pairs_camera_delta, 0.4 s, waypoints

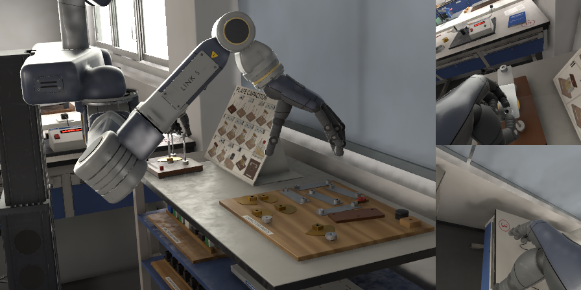R 149 5 1166, 5 97 24, 100 -4 -5, 96, tips 15 -12 123, 21 106 124, 4 106 125, -13 107 122, -28 104 102. L -119 -28 2335, 28 88 39, 61 15 -78, 5, tips 17 -32 107, 18 -60 108, 6 -45 65, -10 -42 58, -21 -42 52. Base. Camera 651, -5 -97 -24

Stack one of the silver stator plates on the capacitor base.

R: thumb thumb_x=+0 thumb_y=+0 thumb_z=+0 | L: position x=+2 y=+37 z=+9 rotation rx=+0.5 ry=-0.3 rz=+0.9 grip=-5 thumb thumb_x=+0 thumb_y=-3 thumb_z=-2 index index_x=+1 index_y=+5 index_z=-3 middle middle_x=+0 middle_y=+0 middle_z=+0 ring ring_x=+0 ring_y=+0 ring_z=+0 little little_x=+0 little_y=+0 little_z=-1 | base forward=+0 left=+0 turn_left=+0.0
